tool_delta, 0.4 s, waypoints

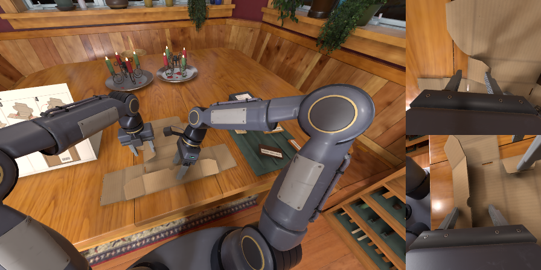R -96 499 307, -42 86 -28, -29 17 94, 71. L -234 482 376, 0 100 0, 95 -1 30, 54. Base. Head -17 46. Camera 1298, 0 72 69, 100 0 0

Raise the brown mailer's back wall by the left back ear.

R495503509497499499499 L512486492500459500466 B500500500 E501500
